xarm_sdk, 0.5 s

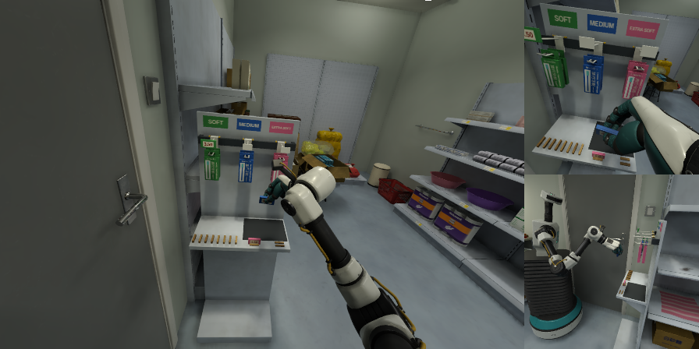R 582 -409 269, 46 29 -84, 74 -65 18, 4, tips 15 37 124, 24 56 125, 6 57 125, -10 43 56, -22 42 51. Base. Head -35 16. Camera 158 -58 602, 73 -54 -41, -56 -82 9
arm.set_servo_cartesian([582.0, -408.8, 268.9, 167.9, -30.9, 54.9])
arm.set_gripper_position(35)
arm.move_thumb(15.2, 37.2, 124.1)
arm.move_index(23.9, 55.8, 125.4)
arm.move_middle(6.2, 56.6, 125.1)
arm.move_ring(-9.9, 42.6, 56.0)
arm.move_little(-21.7, 41.6, 51.2)
base.move(0.0, 0.0, 0.0)
head.move(-34.6, 16.0)

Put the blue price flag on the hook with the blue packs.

arm.set_servo_cartesian([627.9, -388.7, 365.7, 173.6, -31.0, 56.2])
arm.set_gripper_position(0)
arm.move_thumb(16.2, 44.1, 122.1)
arm.move_index(22.7, 50.2, 123.5)
arm.move_middle(6.5, 53.5, 124.0)
arm.move_ring(-10.0, 42.8, 55.7)
arm.move_little(-21.0, 40.8, 52.0)
base.move(0.1, -0.1, 0.0)
head.move(-34.4, 16.0)
